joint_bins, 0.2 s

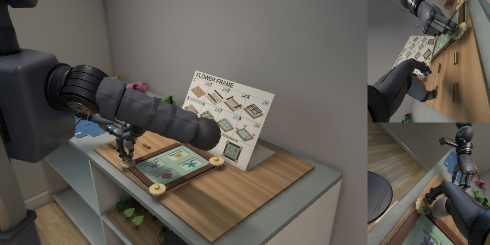R joints 38 58 -71 125 61 -47 -12, 350 -123 63, -1 -1 -100, 28 96 -1, 8, tips 14 34 124, 25 58 126, 6 58 125, -10 43 56, -22 42 51. L joints 66 40 -105 100 68 0 -32, 500 2 76, 45 -36 -82, 4 92 -38, 48, tips 15 -15 124, 23 -78 125, 6 -79 125, -10 -40 66, -21 -39 60. Torso joints 754. Base. Camera -574 -769 748, 82 36 -44, 38 -93 -5

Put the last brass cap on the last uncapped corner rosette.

127 127 127 126 127 130 127 0 128 128 128 128 128 128 128 128 128 128 128 128 128 128 128 128 128 128 128 128 128 128 130 128 128 128 128 128 128 128 128 128 128 128 128 128 128 128 128 128 128 128
